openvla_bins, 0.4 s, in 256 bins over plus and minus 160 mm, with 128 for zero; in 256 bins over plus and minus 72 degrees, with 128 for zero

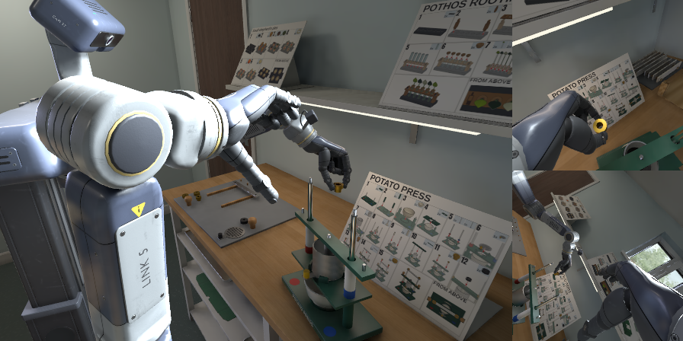R 23 -20 421, 61 48 63, 10 -84 54, 96, tips 15 -12 123, 21 106 124, 4 106 125, -13 107 122, -28 104 102. L 213 36 834, 16 99 -2, -95 15 -27, 10, tips 15 -30 124, 16 -65 125, 6 -45 62, -10 -43 56, -22 -42 51. Base. Camera 675, -6 -93 -37

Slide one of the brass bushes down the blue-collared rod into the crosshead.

128 128 128 128 128 128 255 128 128 128 128 128 128 128 128 128 128 128 128 128 128 128 131 125 52 128 126 127 0 128 128 128 128 128 128 128 128 128 128 128 128 128 128 128 128 128 128
